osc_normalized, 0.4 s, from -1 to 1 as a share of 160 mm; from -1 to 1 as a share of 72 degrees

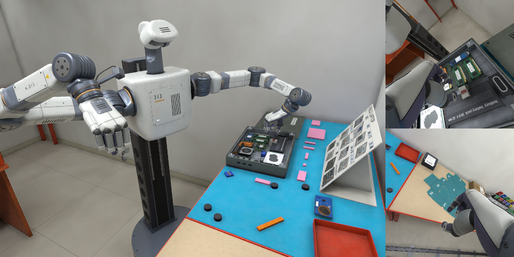R 460 -339 338, 0 0 -100, 98 18 0, 15, tips 15 25 125, 15 68 125, 6 43 74, -10 41 66, -22 39 60. L 341 448 94, 0 0 -100, 87 49 0, 12, tips 15 -29 124, 15 -67 126, 7 -44 74, -10 -41 64, -21 -39 59. Base. Camera 991 -495 628, -74 53 -41, 60 80 -5

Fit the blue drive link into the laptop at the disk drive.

[0.000, 0.000, 0.000, 0.000, 0.000, 0.000, 0.68, 0.000, 0.000, 0.000, 0.000, 0.000, 0.000, 0.000, 0.000, 0.000, 0.000, 0.000, 0.000, 0.000, 0.000, 0.000, 0.065, -0.638, 0.037, 0.001, 0.002, 0.177, 0.77, 0.000, 0.000, 0.000, -0.001, 0.006, -0.006, 0.000, 0.000, 0.000, 0.000, 0.007, 0.005, 0.000, 0.000, 0.000, 0.000, 0.000, 0.000]
